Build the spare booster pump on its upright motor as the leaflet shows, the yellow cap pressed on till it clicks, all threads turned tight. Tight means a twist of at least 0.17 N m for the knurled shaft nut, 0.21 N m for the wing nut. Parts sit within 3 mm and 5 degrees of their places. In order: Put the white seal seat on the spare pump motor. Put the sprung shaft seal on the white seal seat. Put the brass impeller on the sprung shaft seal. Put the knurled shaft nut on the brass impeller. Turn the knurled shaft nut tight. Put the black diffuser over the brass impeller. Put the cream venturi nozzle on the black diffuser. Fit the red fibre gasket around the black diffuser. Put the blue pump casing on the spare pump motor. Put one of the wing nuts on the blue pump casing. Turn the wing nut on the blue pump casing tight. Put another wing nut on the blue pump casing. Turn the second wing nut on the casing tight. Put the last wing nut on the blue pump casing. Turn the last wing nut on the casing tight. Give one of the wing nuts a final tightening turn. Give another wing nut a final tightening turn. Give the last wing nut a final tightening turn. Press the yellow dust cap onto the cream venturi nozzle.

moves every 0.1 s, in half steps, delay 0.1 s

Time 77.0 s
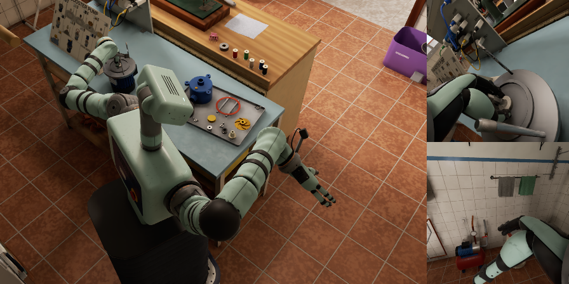C552 R573737400568571518527498404081t513490603i518589604m503590605e499697353 L383819620500600500512500401021t514477604i520441606m505445605e357783529

Lt500502500i500498500m500497500
Lt500503500i500497500m500496500
Lt500508500i500494499m500492500
Li500496499
Lt499506500
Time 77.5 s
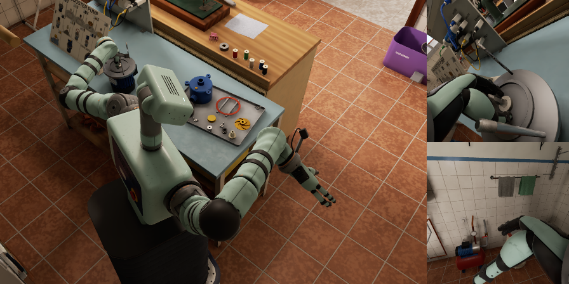C552 R573737400568571518527498404081t513490603i518589604m503590605e499697353 L383819620500600500512500401034t513483604i521435605m505438605e357783529

Lm500498500
L500488498t499499500i499502500m500501500
L502462498
L506434498504502502500
L518414493510506503500i500501500
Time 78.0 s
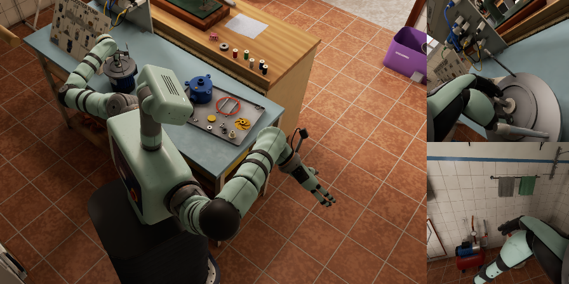C552 R573737401568571517527498404081t513490603i518589604m503590605e499697353 L383812620499600501512502401034t512484604i520437605m505437605e356780529

L533406488514508503500
L555414482520514505500
L575432477524518506500
L591458474524520506500
L600480472524524504500
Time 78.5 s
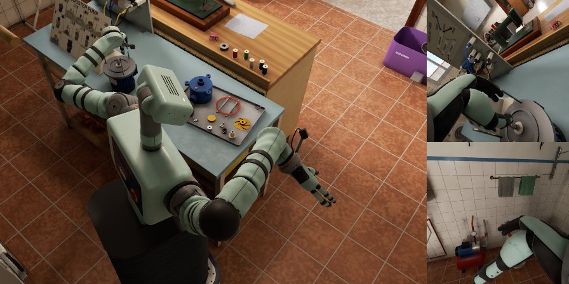C552 R573737400568571517526498404081t513490603i518589604m503590605e499697353 L400792616495598522497521402034t512484604i520437605m505437605e355776530

L602496469520524503500
L600506468516522501500
L600514466514522499500
L598518464510522497500
L598522462508522496500
